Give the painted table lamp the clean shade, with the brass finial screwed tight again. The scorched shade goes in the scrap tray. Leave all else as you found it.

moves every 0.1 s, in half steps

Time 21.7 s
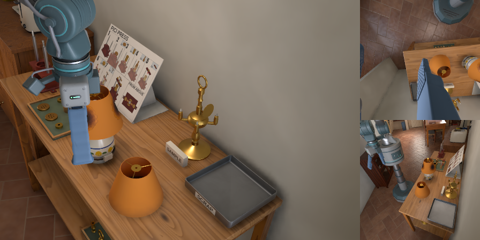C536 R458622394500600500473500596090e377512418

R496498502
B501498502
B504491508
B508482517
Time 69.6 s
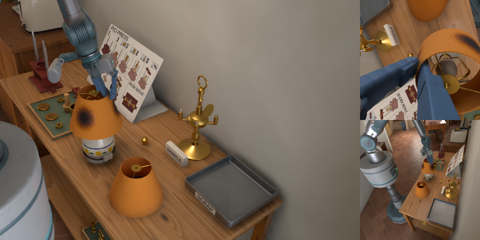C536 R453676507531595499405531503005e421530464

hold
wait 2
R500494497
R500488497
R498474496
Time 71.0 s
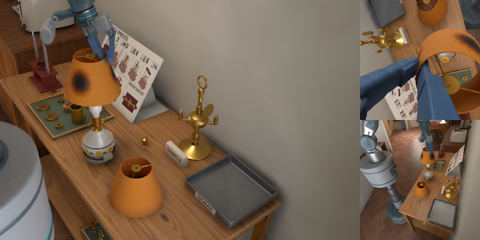C536 R453640507532595500405532503004e415510445

R501448498
R501474498
hold
hold
R507488485
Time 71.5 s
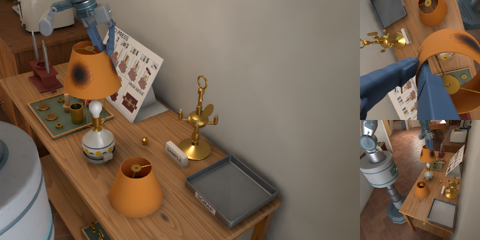C536 R453635507532595499405532503004e414508441

R518480474
R540474455
R564480441499502502500
R585496437
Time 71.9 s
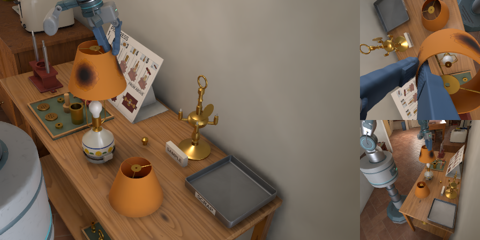C536 R459632502532595499405532502004e417504435

R596514440
R599528446
R601534450
R601542453
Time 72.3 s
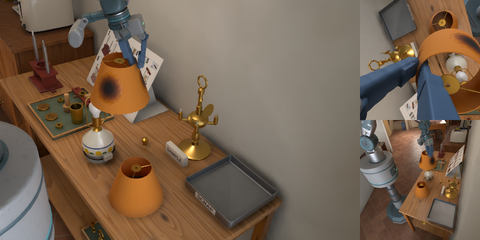C536 R481637489530595499405530503004e427506433

R602544455
R599546458
R598548460
R599550461500502497500
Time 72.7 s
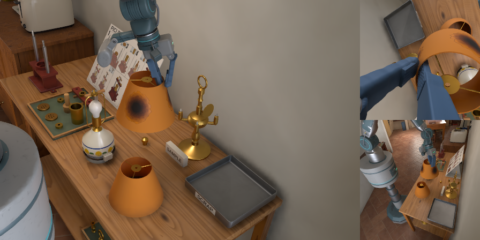C536 R501646481530595499405530503004e441513434

R600552464
R598554466
R597556467
R597558467
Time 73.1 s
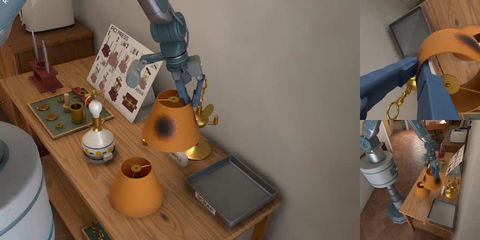C536 R522658474531595498405531504004e456523435

R596558469
R595560473
R594560475
R594562478
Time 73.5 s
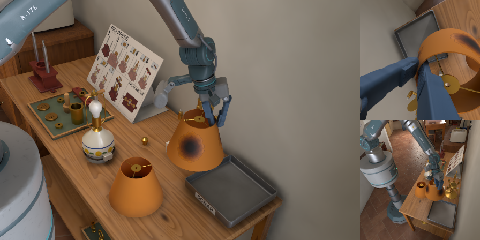C536 R542671469531595498405531504004e470537434

R593564479501502498500
R592568484
R588570488
R581572498
